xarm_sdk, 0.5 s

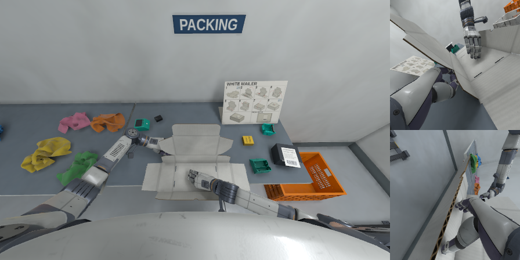R 348 -33 815, 59 1 -80, 3 100 4, 96, tips 14 -11 123, 21 105 124, 4 107 125, -12 106 122, -28 104 102. L 482 169 847, -3 -34 -94, 5 94 -34, 0, tips 33 -78 94, 30 -109 122, 5 -40 64, -10 -38 59, -22 -37 54. Base. Head 0 53. Camera 123 0 1556, 60 0 -80, 0 -100 0
right.set_servo_cartesian([348.3, -32.9, 814.9, 177.2, 36.4, 176.6])
right.set_gripper_position(850)
right.move_thumb(13.8, -11.2, 122.8)
right.move_index(21.3, 104.8, 124.2)
right.move_middle(3.9, 106.8, 125.2)
right.move_ring(-12.4, 106.5, 121.8)
right.move_little(-28.2, 104.0, 102.0)
left.set_servo_cartesian([482.3, 169.4, 847.5, -159.9, -0.5, 176.7])
left.set_gripper_position(0)
left.move_thumb(33.0, -78.2, 94.1)
left.move_index(29.7, -109.3, 121.6)
left.move_middle(5.4, -40.3, 63.9)
left.move_ring(-9.9, -37.8, 58.9)
left.move_little(-22.2, -37.0, 54.3)
base.move(0.0, 0.0, 0.0)
head.move(-0.1, 53.0)

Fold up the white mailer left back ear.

right.set_servo_cartesian([348.8, -35.3, 808.7, 177.4, 36.0, 176.5])
right.set_gripper_position(762)
right.move_thumb(22.7, -8.9, 122.8)
right.move_index(21.5, 93.3, 127.1)
right.move_middle(3.8, 106.9, 125.2)
right.move_ring(-12.4, 106.7, 121.7)
right.move_little(-28.1, 104.1, 102.0)
left.set_servo_cartesian([495.0, 235.9, 821.1, -162.8, -1.8, 185.4])
left.move_thumb(33.0, -78.1, 94.1)
left.move_index(28.7, -109.9, 121.9)
left.move_middle(5.4, -40.3, 63.8)
left.move_ring(-9.9, -37.2, 58.9)
left.move_little(-22.0, -37.0, 54.2)
base.move(0.1, 0.0, 0.0)
head.move(-0.3, 53.0)
